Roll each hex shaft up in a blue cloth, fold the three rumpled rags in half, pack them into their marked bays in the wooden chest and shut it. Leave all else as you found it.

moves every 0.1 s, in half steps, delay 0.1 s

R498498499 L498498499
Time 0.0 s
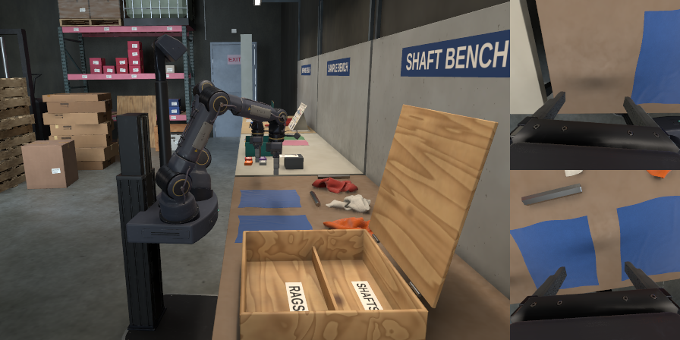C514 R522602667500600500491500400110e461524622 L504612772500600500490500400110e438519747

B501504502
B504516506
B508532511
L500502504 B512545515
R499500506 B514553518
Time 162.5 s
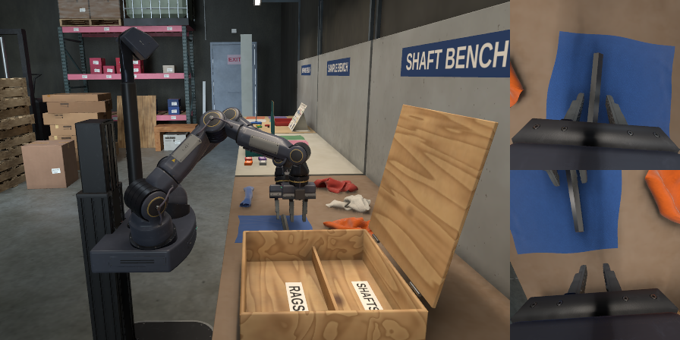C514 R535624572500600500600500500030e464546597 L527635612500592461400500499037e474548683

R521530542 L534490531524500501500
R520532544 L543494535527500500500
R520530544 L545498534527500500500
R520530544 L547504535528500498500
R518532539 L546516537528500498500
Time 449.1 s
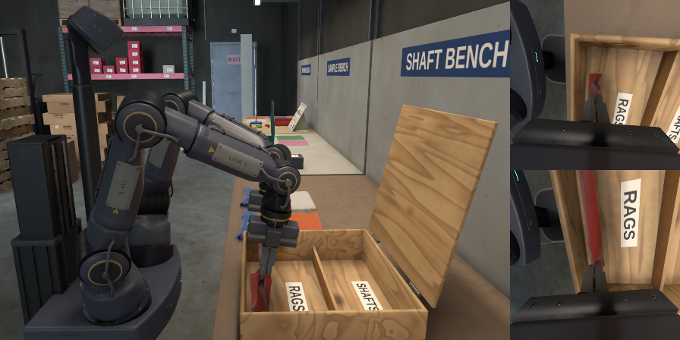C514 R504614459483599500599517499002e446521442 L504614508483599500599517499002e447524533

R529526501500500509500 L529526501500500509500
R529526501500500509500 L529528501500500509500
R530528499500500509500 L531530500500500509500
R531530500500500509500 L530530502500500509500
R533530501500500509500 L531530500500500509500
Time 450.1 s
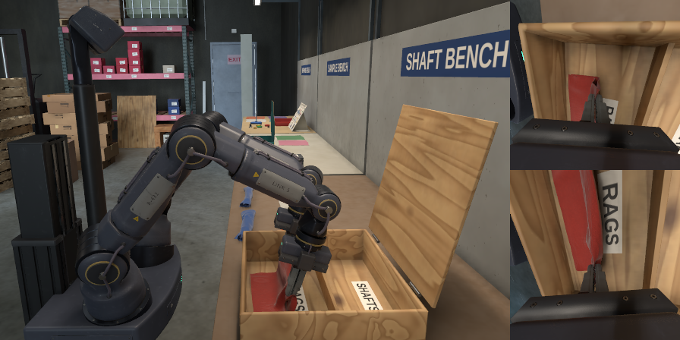C514 R517626459471596500596529499002e465532447 L517626508471596500596529499002e465538528

hold
hold
R509510500500500504500 L508510502500500504500
R520522501500500509500 L517522502500500509500
R526530502501500512500 L522530500501500512500
R522526500500500509500 L520526501500500509500
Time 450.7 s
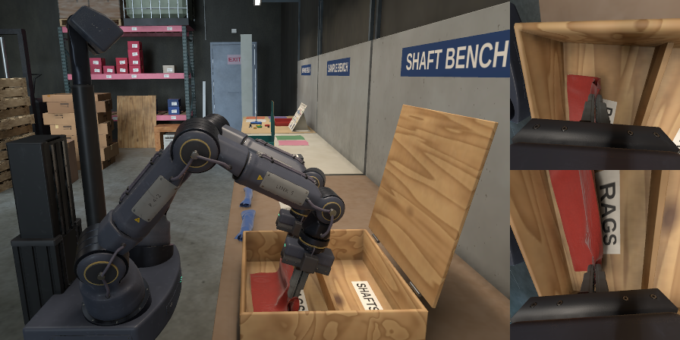C514 R520629459467594500594533499002e471538448 L520629508467594500594533499002e470543527

R518524500501500507500e535536516 L515522501500500509500
R515522501500500509500 L515522501500500509500
R513520500500500509500 L513522500500500509500
R512518499499500506500 L511520501499500506500
R509516500499500506500 L508516502499500506500
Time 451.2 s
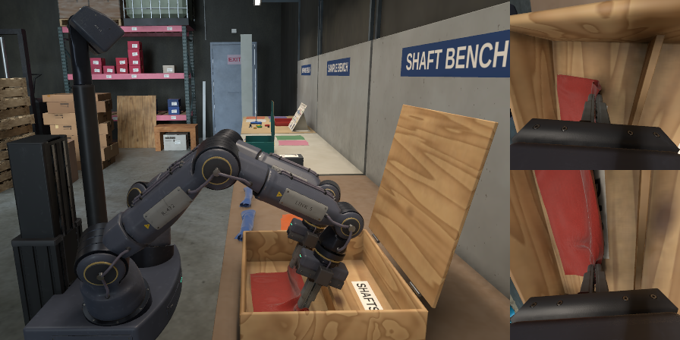C514 R525635459460592500592540499002e479546451 L525635508460592500592540499002e478553527

R508516502499500506500 L506514501501500507500
R506514501501500507500 L508514502501500507500
R504512500502500505500 L504512500
L502508501501500503500
hold
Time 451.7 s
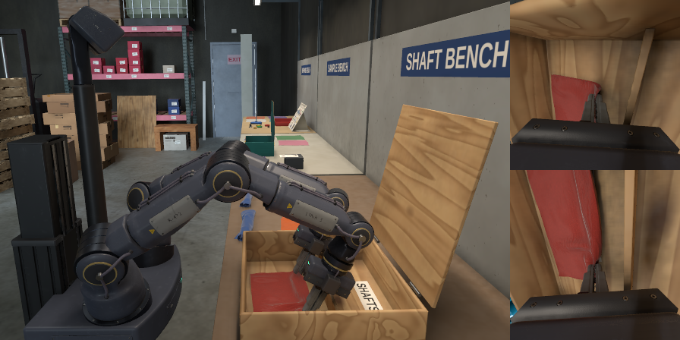C514 R527639459455589501589545499002e483552452 L527639508455589500589545499002e481559527

R499498502
hold
hold
R497498501499500502514 L497498501500500500514
hold
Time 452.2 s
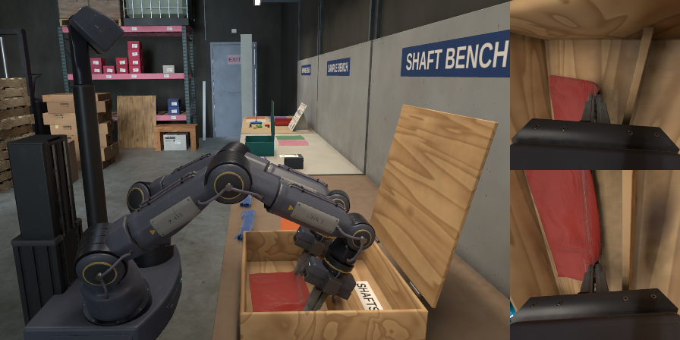C514 R527639459455589501589545499002e483552452 L527639508455589501589545499002e482560527

hold
hold
hold
hold
hold
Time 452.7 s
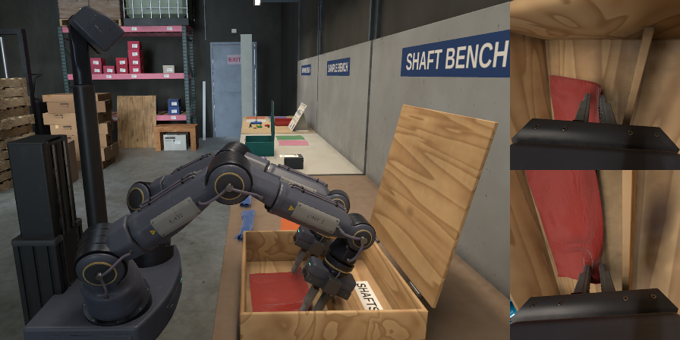C514 R527639459454589500589546499016e483552452 L527639508455589501589545500016e482560527

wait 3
R500498500499498497500 L499498502498500499500
R506496501501498494500 L506496501498500495500
R513494502501500489500 L515494501500500491500
R515490501499502484500 L515490501500500482500
R512484499498500477500 L513484502500500478500
R509476500500500473500 L508474502500500473500
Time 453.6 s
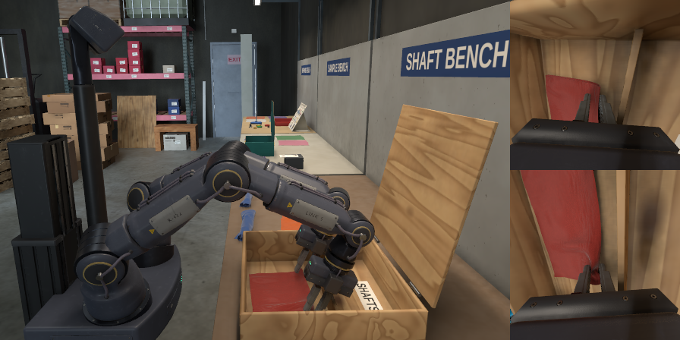C514 R530638459462593500593538499016e480548451 L530638508463593500593537499016e479555527

R506470501500500473500 L506470501498500472500
R504462502498500477500 L504462502499500475500
R497454501498500481500 L499454502500500482500
R493448501499500484500 L494448499501500485500
R490444502501500485500 L491444500499500484500
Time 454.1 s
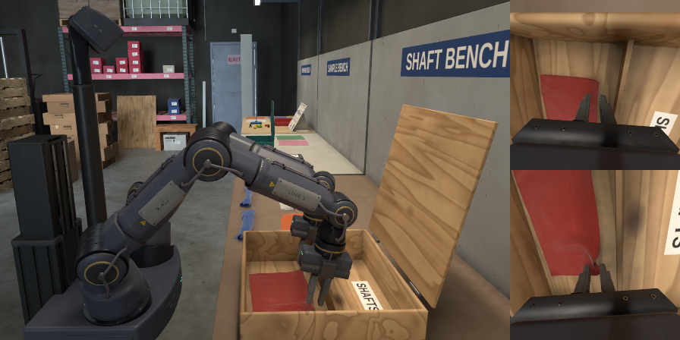C514 R531629459482598500598518499016e470536449 L531629508482598500598518499016e469542527

R488440501501500485500 L486440502499500484500
R486440502500500487500 L486440502500500487500
R482438500499500488500 L482440500501500489500
R479438502499500488500 L479440501501500489500
R475436501499500488500 L474436502499500488500e452464507
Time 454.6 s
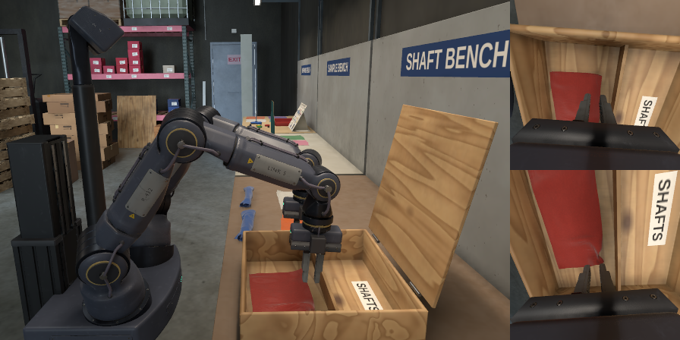C514 R528614459494600500600506499016e457526446 L528614508494600500600506499016e457531530

R474440502500500491500 L474438502498500490500
R482460500500500496500 L481460502
L493486501501500498500
hold
R497500501
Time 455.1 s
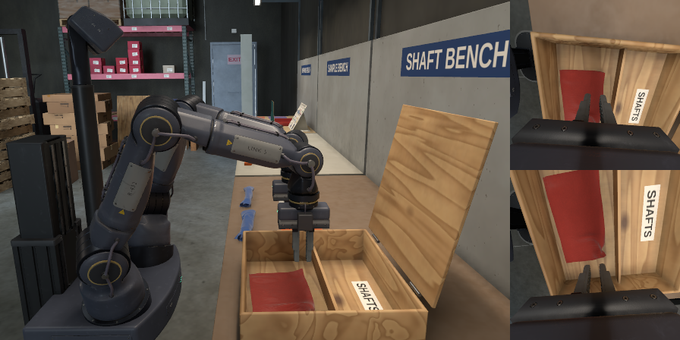C514 R524604459500600500600500499016e450523444 L524604508500600500600500499016e451527531

hold
hold
B500502500
B501507500
B503514500
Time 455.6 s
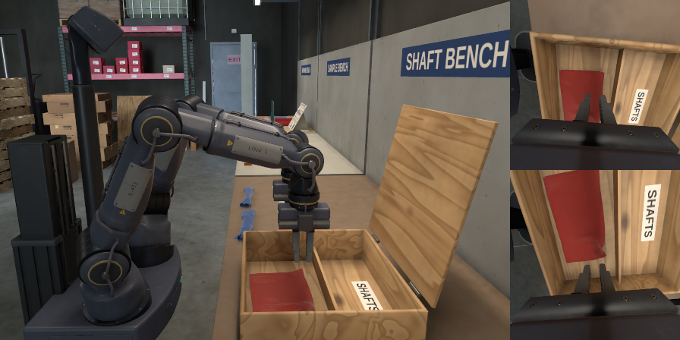C514 R524604459500600500600500499016e450523445 L524604508500600500600500499016e451527532

B504523500
B505531500
L497498505 B506538500
B508545500
B509551500
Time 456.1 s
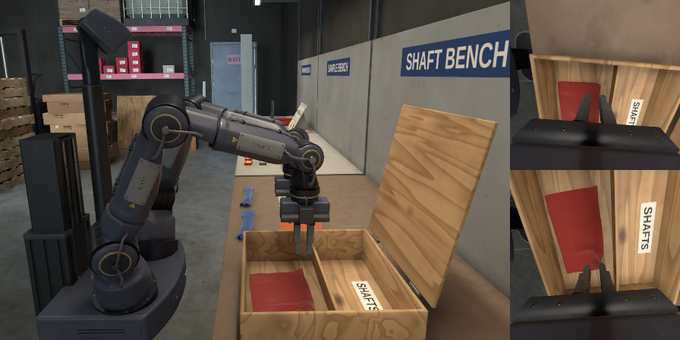C514 R526604474500600500600500499016e453523462 L526604523500600500600500499016e454527549

B510556500
B510561500
B511566500
B512570501
B512572501
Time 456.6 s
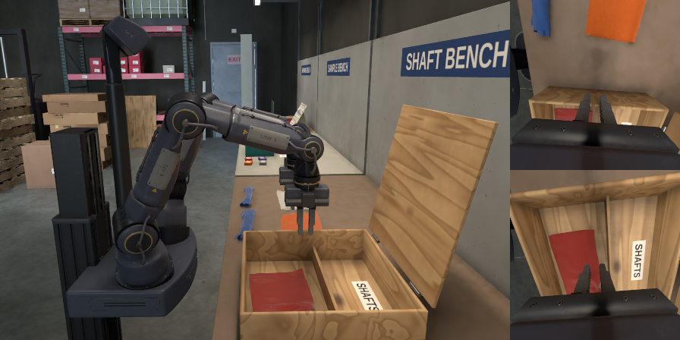C514 R532604505500600500600500499016e459523495 L532604555500600500600500499016e459527581

B512573500
B512573500
B513574500
B513573500
B512569500
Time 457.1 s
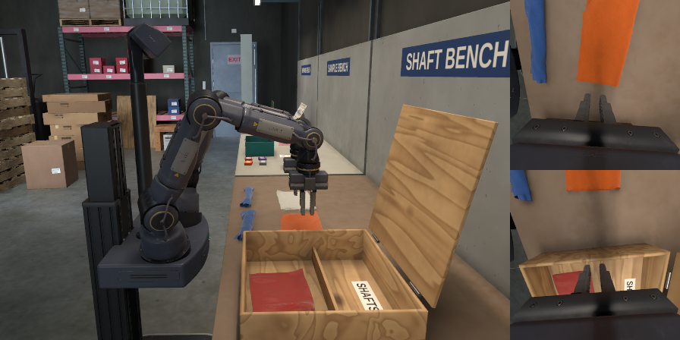C514 R539604544500600500600500500016e466523533 L539604593500600500600500499016e466527619

R497498496 B511568500
B510563501
B510559500
B509554500
B508546500
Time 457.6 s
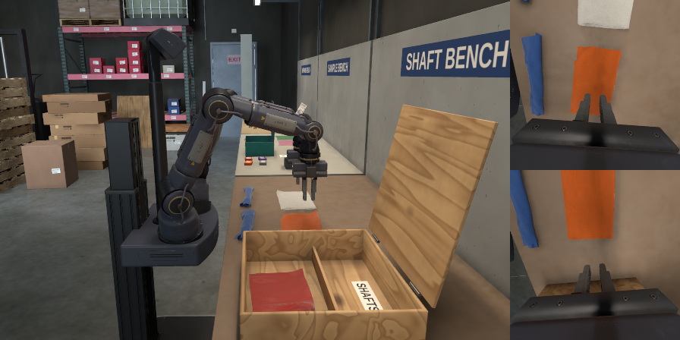C514 R544604577500600500600500500016e471523565 L544604627500600500600500499016e471527651

B507541500
B506533500
B504526500
B503517500
B502509500
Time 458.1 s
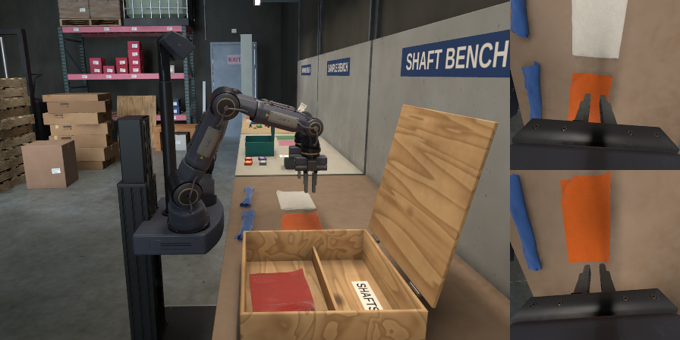C514 R548604595500600500600500500016e474523581 L547604645500600500600500499016e474527668

hold
hold
hold
hold
hold
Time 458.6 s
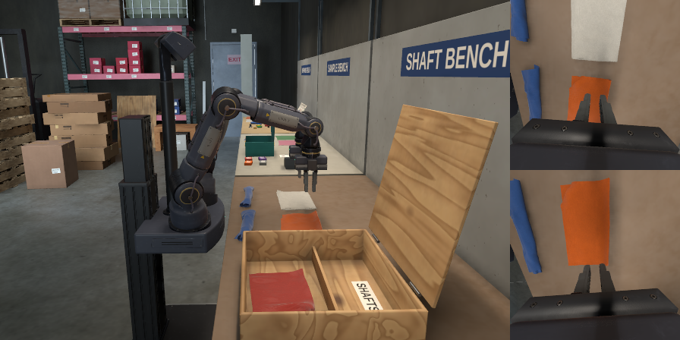C514 R548604596500600500600500500016e474523582 L548604646500600500600500499016e474527668

R506500541500500500510 L505502543500500500510
R513504581 L513504585
R516506605499500502500 L517506607499498502500
R514508599 L516508600
R513510592501500503500 L513512597501500503500
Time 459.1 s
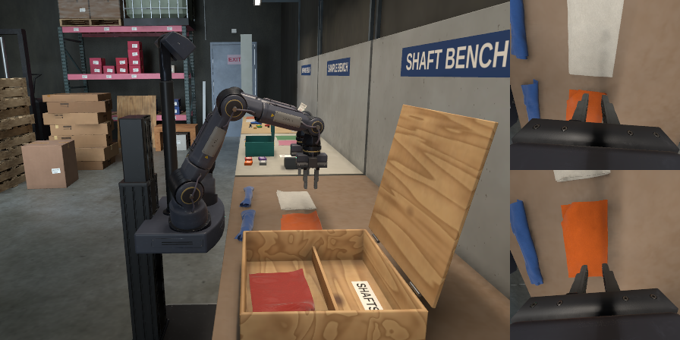C514 R551605615499600499600501499026e480525590 L551606664499600500600501500026e477525677

R513512585 L513512590
R514516583 L513514588501500503500
R514516577500498500500 L513516581
R514518574 L512518578
R512518569502500501500 L512518573499500502500
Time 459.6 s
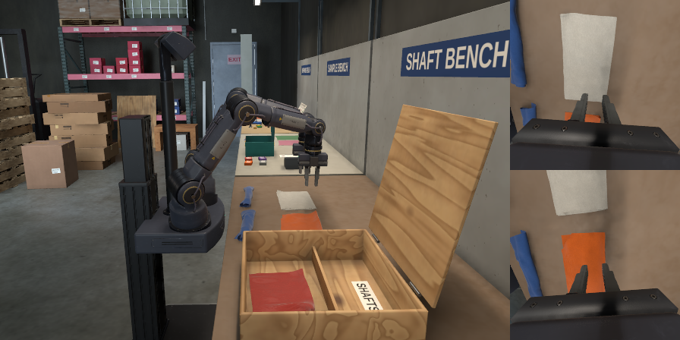C514 R555610636497600499600503500026e488532602 L555610687497600500600503500026e481527685

R510520564501500503500 L512518569
R510520559 L512520565
R510522555 L510522559502498501500
R508522549 L509522552
R509526547 L509524547502500501500
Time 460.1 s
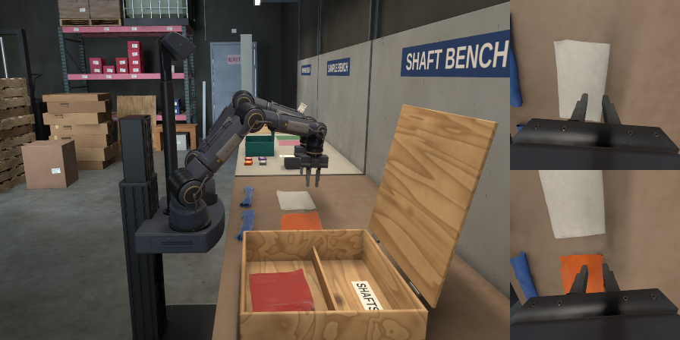C514 R558616651496600500600504500026e494540612 L558616703496600500600504501026e487530692

R509528543 L510526546
R509530539 L509530545
R509534536 L508534542
R507538535 L508538538
R509540531 L508540533
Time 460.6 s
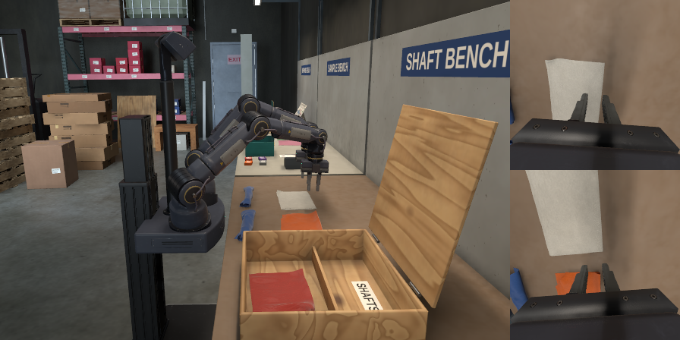C514 R561624661496600500600504500026e499548620 L561624715495600500600505500026e493535696

R509542527 L507540530
R507540522 L507540526
R501524512 L503524515
hold
hold
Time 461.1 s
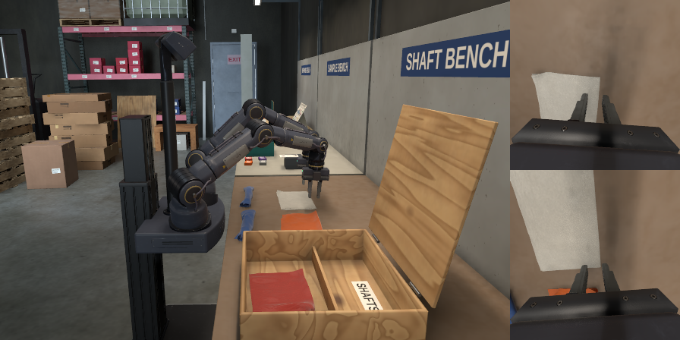C514 R563632666496600500600504500026e502554624 L563632720495600500600505500026e497539699

R499498497
hold
hold
hold
R497498496 L497496496
R498498495 L498496495
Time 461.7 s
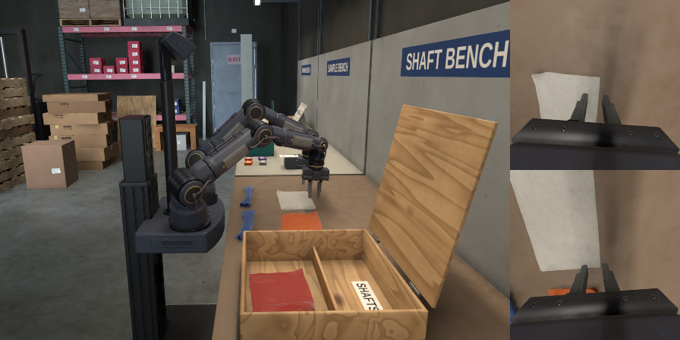C514 R563632666496600500600504500026e502554624 L563632720495600500600505500026e497539699

hold
hold
hold
R499508502 L498508499
R498518504 L497518501
R497526505 L497524501
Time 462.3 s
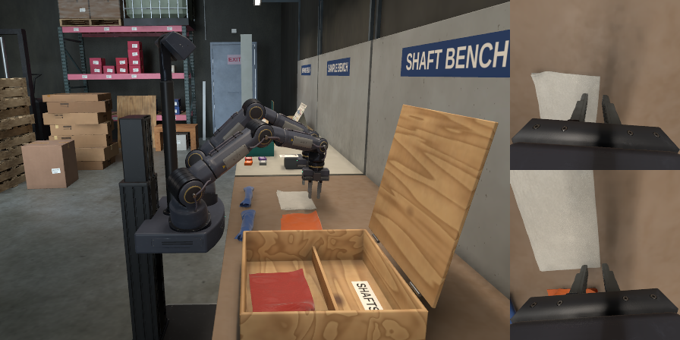C514 R563634666496600500600504500026e502555624 L563634720495600500600505500026e498540699

R498524504 L497522501
R500522504 L497524501
R500522504 L497524501
R499524506 L497522501
R500522504 L497520501
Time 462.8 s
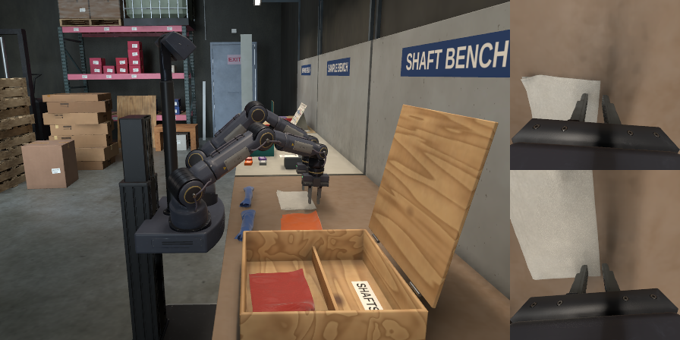C514 R563641668496600500600504500026e503558626 L562640720495600500600505500026e500542699

R499512502 L497512501
R498504499 L498504499
hold
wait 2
R498502499 L498502499
R496504498 L498504499
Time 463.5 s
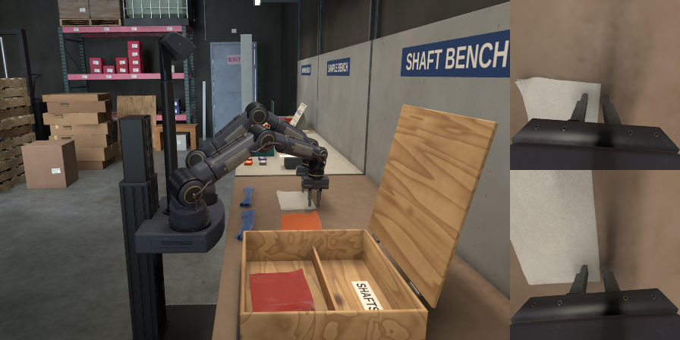C514 R563643669496600500600504500026e504560627 L562642721495600500600505500026e501543699

R496506498 L498504499
L497502496
R498504499 L496502498
R498506499 L498504499
L498504499
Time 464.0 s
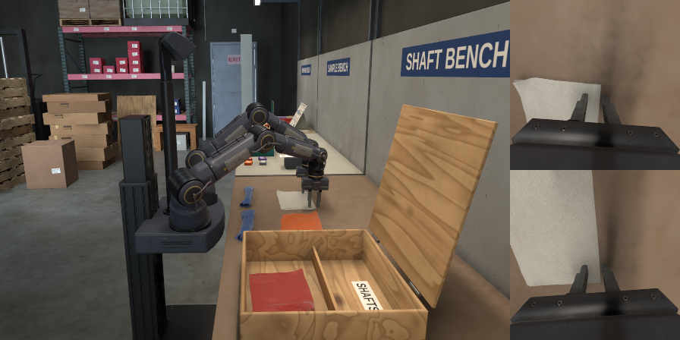C514 R563644669496600500600504500026e504560627 L562644721496600500600504500026e501544699

L498504499
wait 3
R496504498500500500492 L498504499500500500492
R495504497 L496502498
R492504498 L492502498
R489504499 L489502499
